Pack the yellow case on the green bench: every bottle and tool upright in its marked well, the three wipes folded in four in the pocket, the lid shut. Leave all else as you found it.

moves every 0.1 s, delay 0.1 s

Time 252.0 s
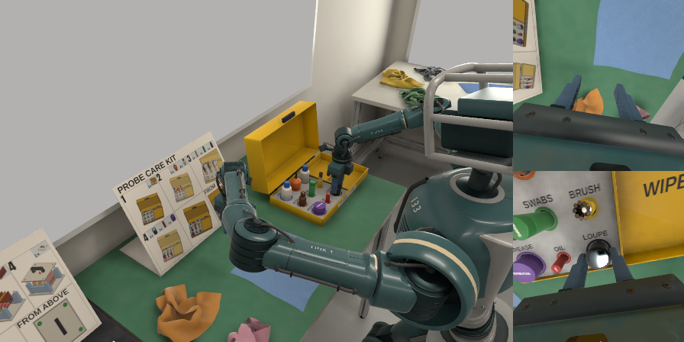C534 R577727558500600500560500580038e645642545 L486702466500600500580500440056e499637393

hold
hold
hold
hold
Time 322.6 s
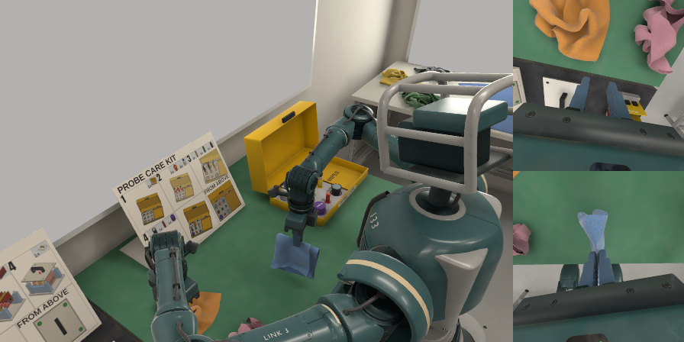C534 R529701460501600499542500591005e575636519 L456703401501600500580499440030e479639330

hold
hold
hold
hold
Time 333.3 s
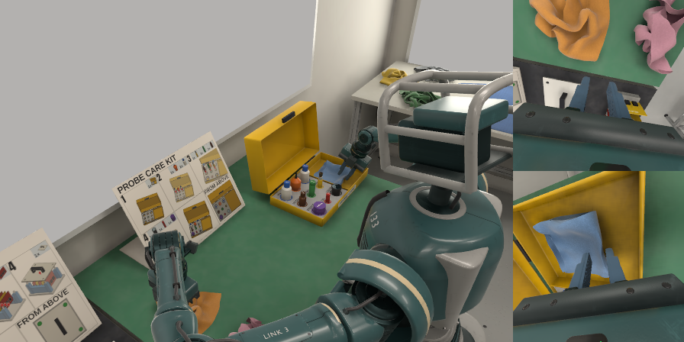C534 R591732587478596517577528443025e648650526 L456703401501600500580499440030e479638330

R507502496493500490500
R508502494494500491503
R510500493494500492500
R509496494495500494500
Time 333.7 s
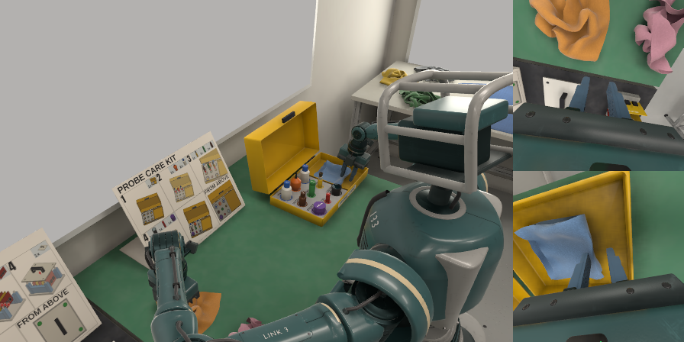C534 R594733584491599506580511441028e644651527 L456703401501600500580499440030e479638330

R506489496498500496500
R503482498
R500478500
R498476501
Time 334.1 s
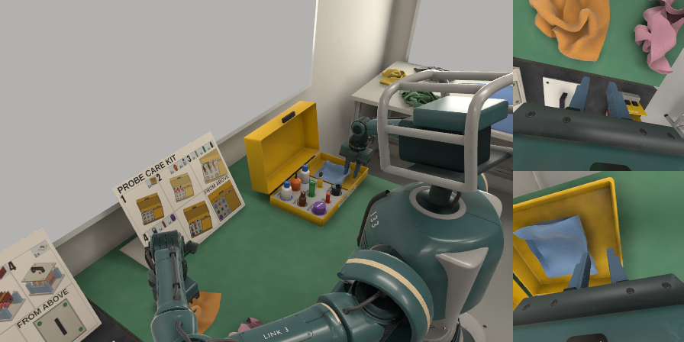C534 R595725583495600504580507441028e645649527 L456703401501600500580499440030e479638330

R497473502500500501500
R494470503e502492500
R493471503501500501500e501492500
R493472503501500501500e500494500
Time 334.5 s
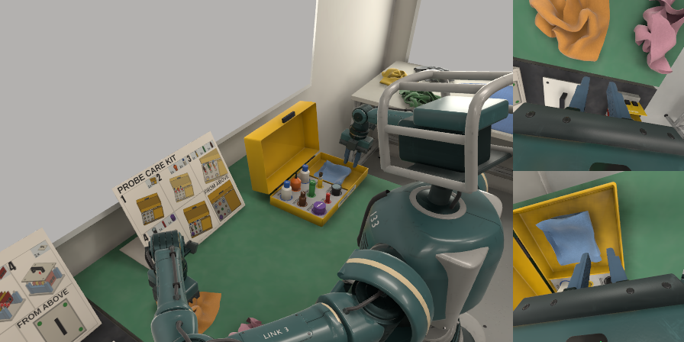C534 R593713584493600505580509441028e646646526 L456703401501600500580500440030e479638330

R495477503501500501500e499496500
R496481503501500501503e498497500
R497488502e498498500
R498493501e497498500
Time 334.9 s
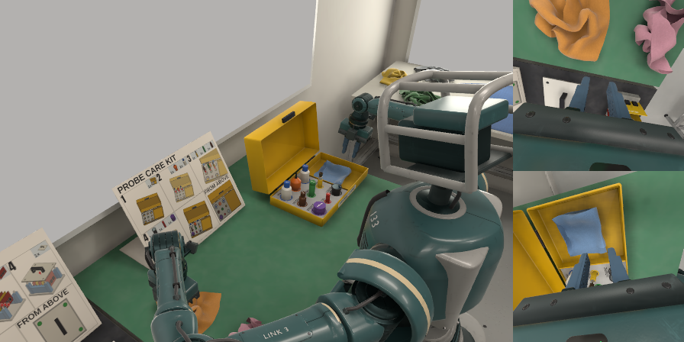C534 R591705585492599506580511441031e646645527 L456703401501600500580499440030e479639330

R499497500
hold
hold
hold
R498499497 L499500500500501500500
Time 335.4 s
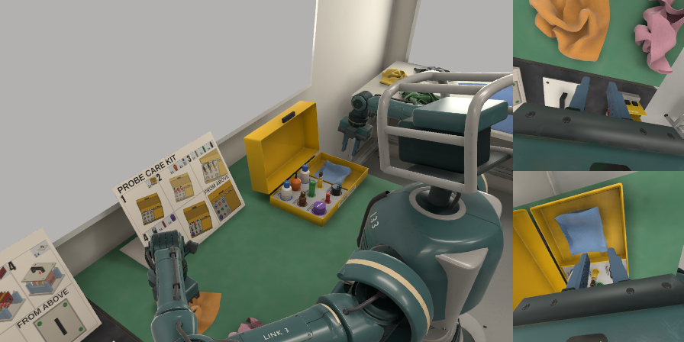C534 R591704585492599506580510441031e646644527 L456703401501600500580500440030e479639330

R496498492500498499500 L499500501500502500500
R492495485499496499500 L498500502500503500500
R488493478499494499500 L497499503500505500503
R484492470499493498500 L496499505500507500500
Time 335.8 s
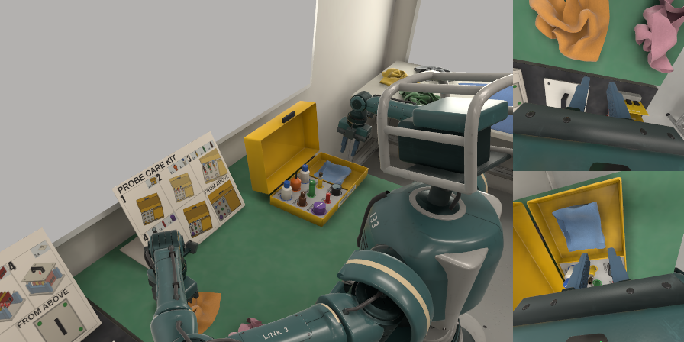C534 R588702581492600505582509444031e647644526 L455703402501600500578499437031e478639331

R480491463498491497500 L495498506500508500500
R478490460498490496500 L493498506500510500500
R478489460498490497500 L492498506500511500500
R477490460498490497500 L493498507500511500500
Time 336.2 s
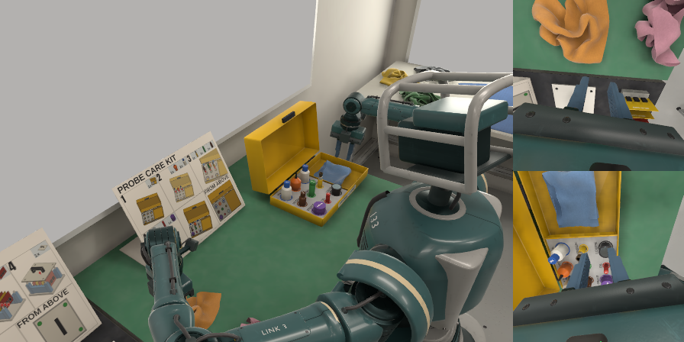C534 R579698564497600502590504456031e646643527 L453702404501600500568499427033e477638335

R475492460498490497500 L493498507500510501500
R474495460499489498500e483494505 L493499507500511501500
R473496461499489499500e482492505 L493499507500511500500
R472497462500489500500 L493498506500511500500
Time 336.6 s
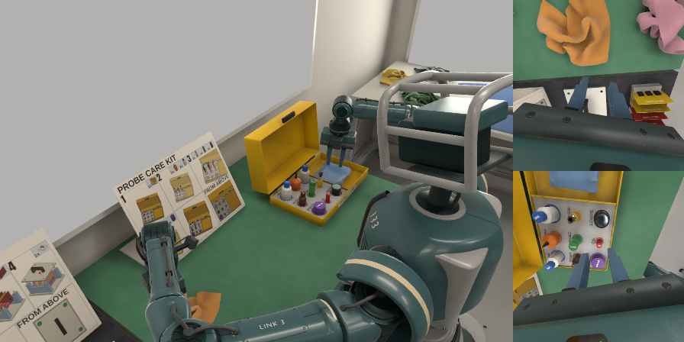C534 R567695547500600500596500471031e639641529 L450701407501600500555500417033e476638338

R471499462500489500500 L493498507500511500500
R470501462499489500500 L493498507500511500500
R470502464499489500500 L493498507500510500500
R470501463500489500500 L493498507500511501500
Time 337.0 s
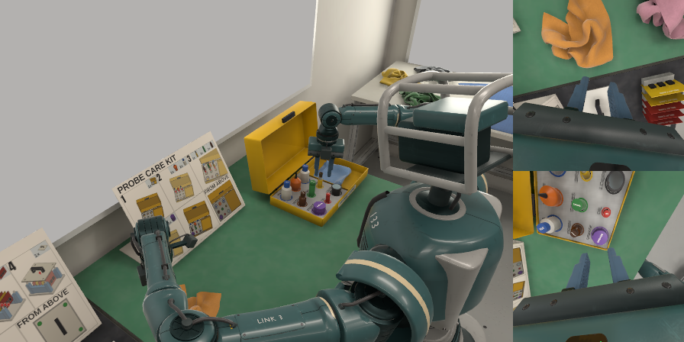C534 R554695530500600500599500488031e627640531 L447700410501600500540499409033e475638342

R470501463500489500500e466495502 L493498507500511501500
R470501463500489500500e464494500 L493498507500511500500
R470501464500489500500e462496498 L493498507500511500503
R470502464500489500500e462497496 L492498506500510500500
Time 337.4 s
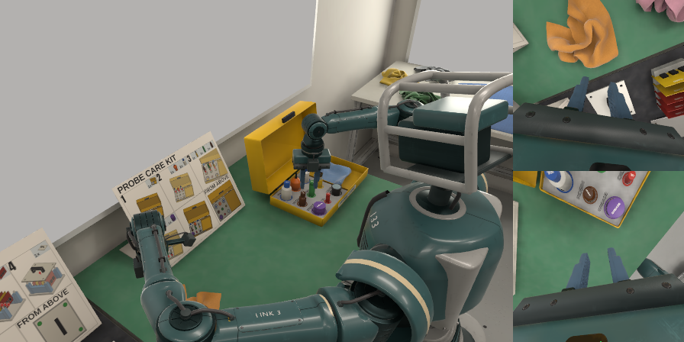C534 R540695514500600500600500505031e611638531 L443699413501600500524500403033e474638346

R469502463500489500500e459496493 L492498507500511500500
R469501463500489500500 L493499507500511501500
R470501464500489500500 L493499507500511501500
R470502465500489500500 L493498506500511500500
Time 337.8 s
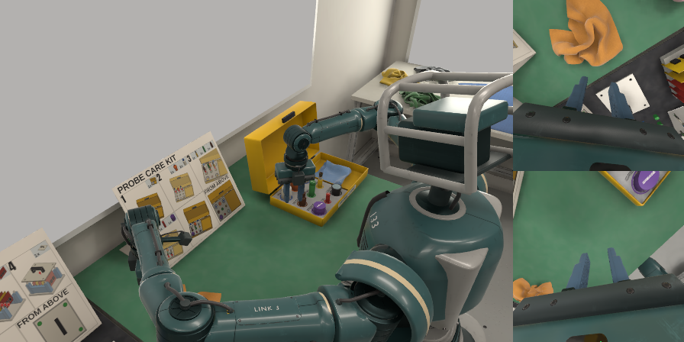C534 R526696498501600500598499522031e592637527 L440699416500600500508500400036e473638350

R468503465500489501500 L493497507500511500500e499496510
R467505465500489501500 L493498507500510500500
R467506465500489500500e460501476 L493498507500511500500
R467506467500490500500e464501475 L493499506500511500500
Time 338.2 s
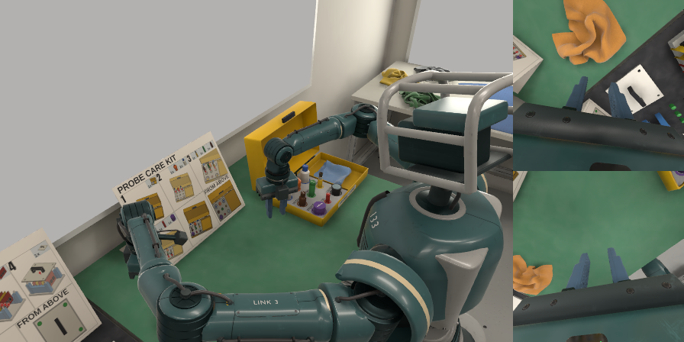C534 R512697482500600500593500538031e574638518 L437698419501600500491500400036e472637355

R466507467500490501503e466504473 L493498507500511501500
R466508468500490501500e467505470 L493498507500511501500
R465509468500490500500 L493498507500511500500
R465509468500490500500 L493498507500510500500
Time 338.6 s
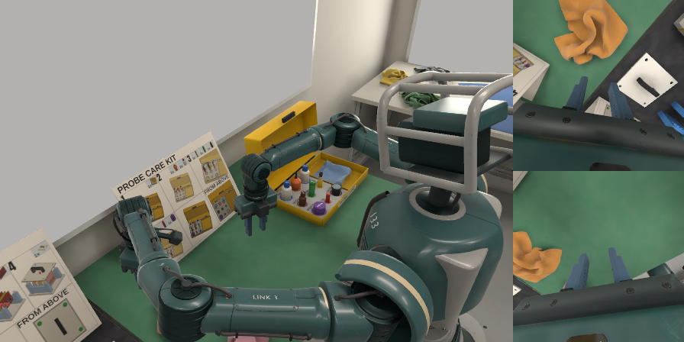C534 R497701467500600500586500552034e558640504 L434697422500600500474500403036e472637359

R465509468500490501503 L492498507500510500500
R466508469500490501500 L493498506500510500500
R468508471500491501500 L494498505500509500500
R472507476500492501500 L495499504500507501500
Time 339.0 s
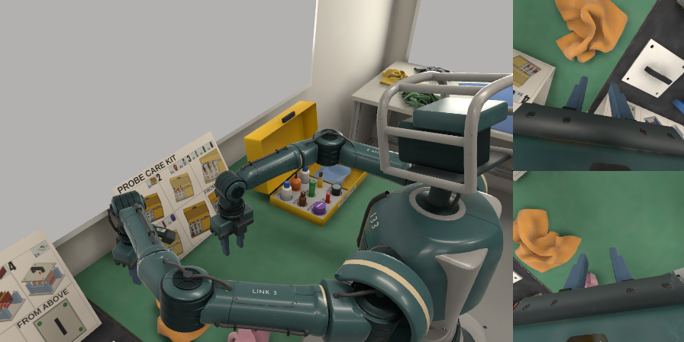C534 R482705453501600500577500564037e546644486 L431696425501600500459500409036e472638364

R478505480500493501500 L497499504500506501500
R485503487500496501500 L498499503500504500500
R491502493500498501500 L499500502500502500500
R495501497
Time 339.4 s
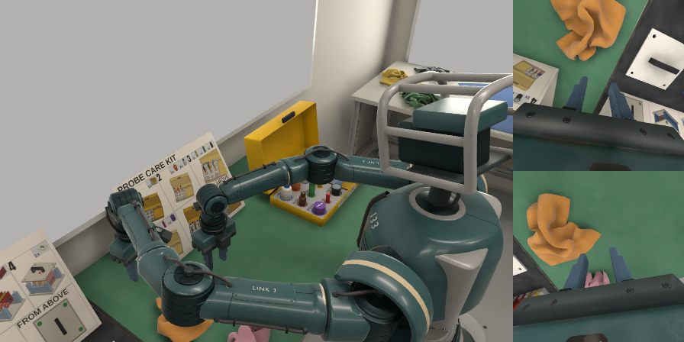C534 R473707446500600500571500570037e542646474 L429696427500600500452500412036e472638366

hold
hold
hold
R500501501
R500505500e500501499 L500504500e500503500
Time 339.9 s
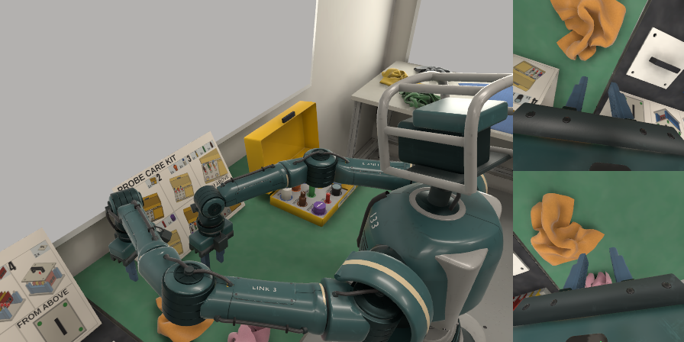C534 R473707445500600500571501571037e542647474 L429696427500600500452500412036e472638366

R500513500e500509499 L500513500e500511500
R500520500e500518499 L500521500e500518500
R500524500e499522500 L499524500e500521500
R500521500e499520500 L499522500e500520500
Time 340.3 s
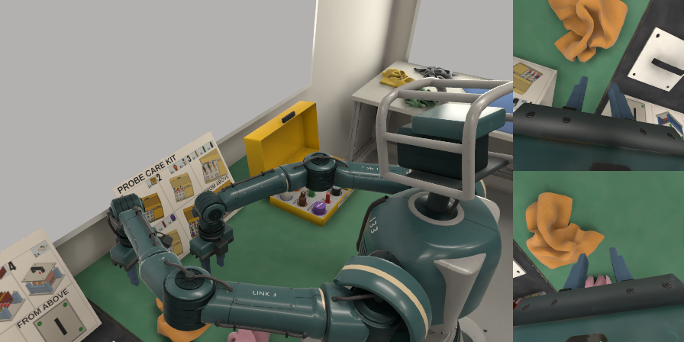C534 R473714445500600499571500571037e542653473 L429703427500600500452500412036e472645366

R500519500e500519499 L500519500e501518499
R500519500e500519499 L500519500e501519499
R500517500e500519500 L500517500e500520500
R500510500e500514500 L500510500e500515500
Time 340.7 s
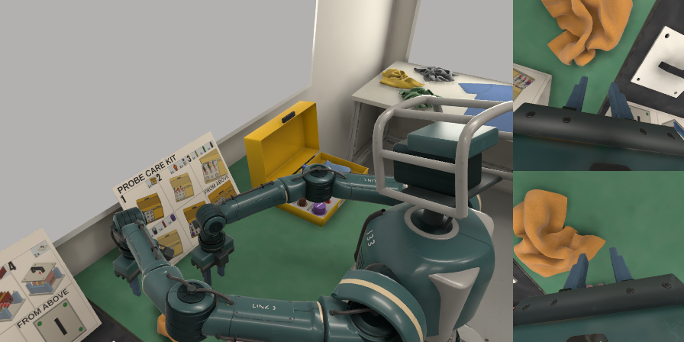C534 R473723445500600500571500571037e542662473 L429712427500600500452500412036e472654366

L500503500e500505501
hold
hold
hold
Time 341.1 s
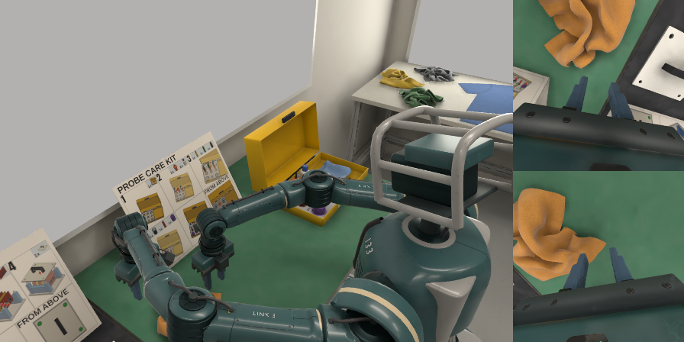C534 R473724445500600499571501571037e542663474 L429713427500600500452500412036e472655366

hold
R500502500
R501504500
R501507500
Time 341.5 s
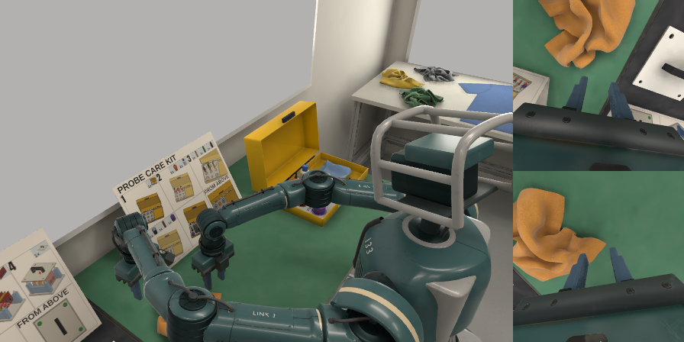C534 R473725445500600499571501571037e542664474 L429713427500600500452500412036e472655366

R501510500
R501513500
R502516500499500501500
R503517500
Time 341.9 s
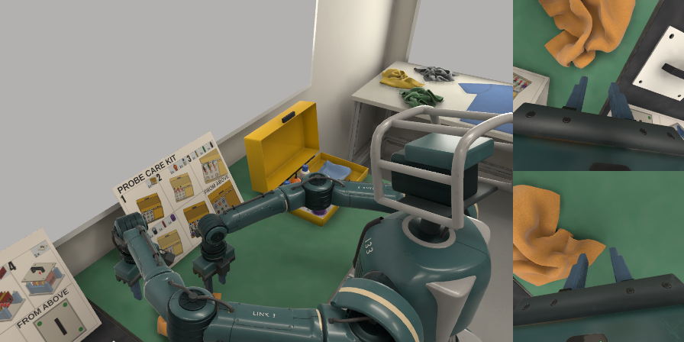C534 R473731445499600499571501571037e542667475 L429713427500600500452500412036e472655366

R502517500
R501514500500501501500
R501510500
R500507500
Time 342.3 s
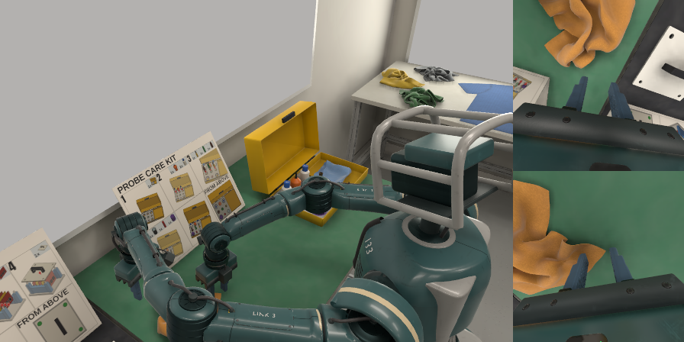C534 R474737445498600499572502570037e543670476 L429713427500600500452500412036e472655366

R500507500
R500506500
R500504500
R500505500
hold
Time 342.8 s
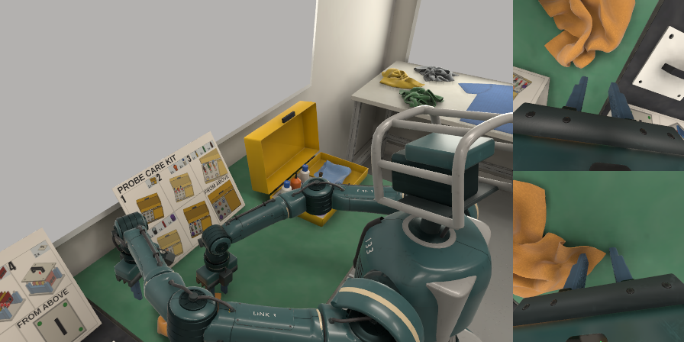C534 R474739445498600498572503570037e543671476 L429713427500600500452500412036e472655366

hold
R500505500500500499494
R499505500500500499488
R499505499500500500500
R500505501501500500490
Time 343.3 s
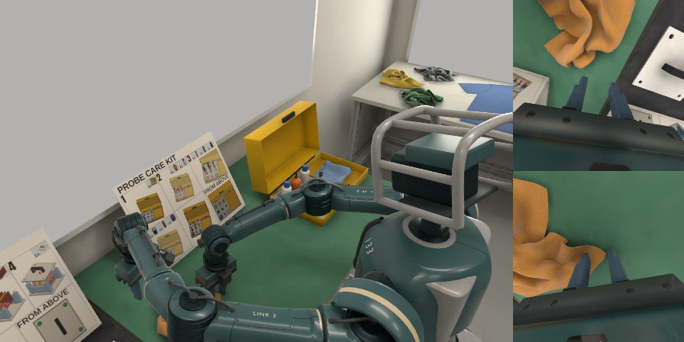C534 R473739444497600497572504570025e543672475 L429713427500600500452500412036e472655366

R501505502500500500500e499498500
R501505502500500500492
hold
R501505501500500500494
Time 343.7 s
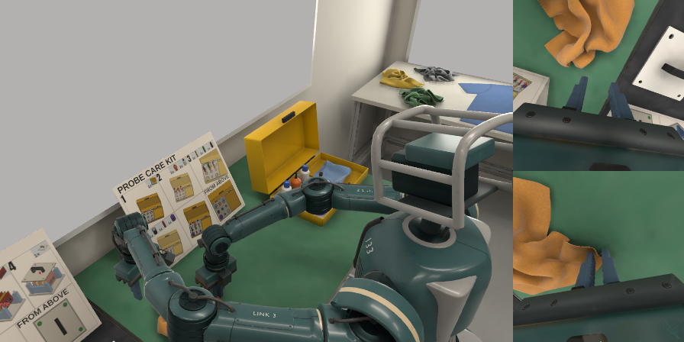C534 R473739444496600496572506570012e543671476 L429713427500600500452500412036e472655366

R500505501500500500494
R501505502499500501500
R501505502499499501495
R501505501499499501500
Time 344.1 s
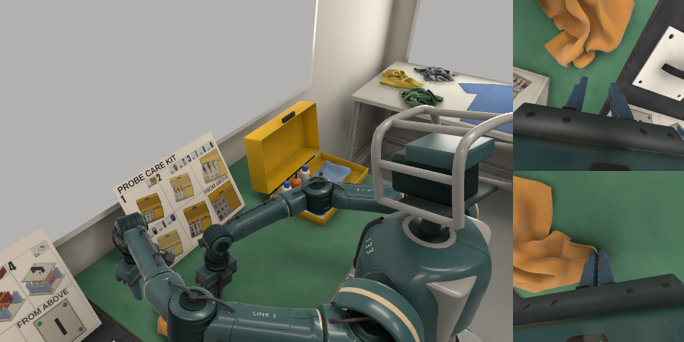C534 R473739443494600494571509570002e543671477 L429713427500600500452500412036e472655366

hold
hold
hold
R501504502 L501501501
R502502501502500498500 L502501503
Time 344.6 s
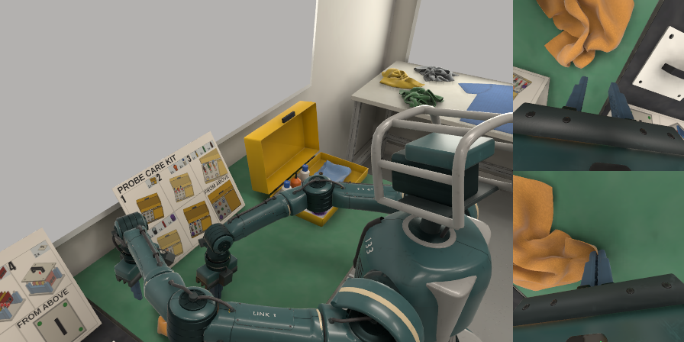C534 R473739443493599493571510570001e544671478 L429713427500600500452500412036e472655366

R504498501503499497500 L504501507
R506494500504497497500 L507502510
R509489499504495496500 L510502513
R513488499504493496500 L511503515
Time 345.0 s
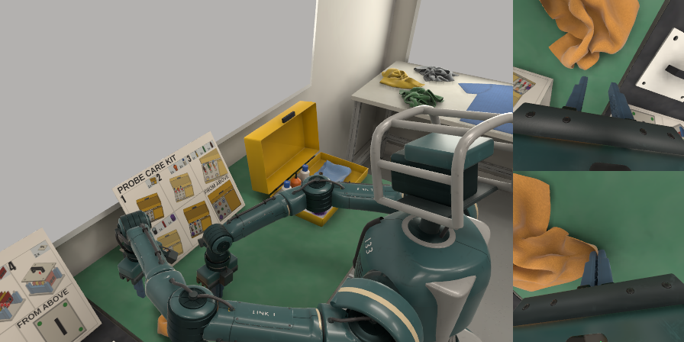C534 R475737444497600497569504572001e543669477 L432714430500600500452500412036e472655368

R516491500503491497500 L512503516
R518495501501489498500 L513503517
R519497501500488499500 L513503517
R520498501500488500500 L513504517
